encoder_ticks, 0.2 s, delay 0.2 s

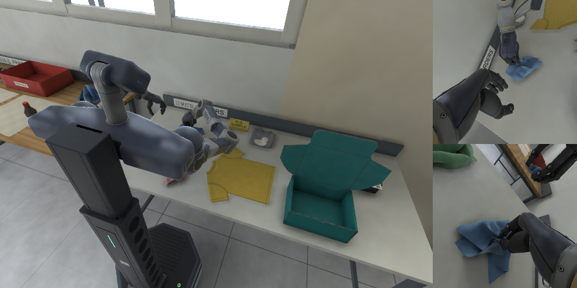R joints 12 68 -70 55 87 -64 -61, 595 26 63, 17 0 -99, 0 100 0, 0, tips 13 42 124, 24 50 125, 2 49 126, -13 47 122, -28 49 110. L joints 49 65 -58 89 76 -85 -23, 533 205 171, 0 0 -100, -64 77 0, 40, tips 15 -19 124, 21 -74 125, 4 -75 126, -12 -75 122, -28 -77 109. Torso joints 545. Base. Camera -417 -473 923, 72 22 -66, 33 -94 4
2186,2825,1251,2672,3033,1325,1357,0,13,42,124,24,50,125,2,49,126,-13,47,122,-28,49,110,2611,2785,1393,3059,2911,1086,1790,40,15,-19,124,21,-74,125,4,-75,126,-12,-75,122,-28,-77,109,545,0,0,2048

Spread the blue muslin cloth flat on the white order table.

2155,2825,1263,2608,3042,1334,1314,0,19,73,108,19,35,118,5,38,120,-13,47,122,-28,50,110,2611,2785,1393,3060,2911,1086,1790,40,15,-19,124,21,-74,125,4,-75,126,-12,-75,122,-27,-77,109,545,0,0,2048
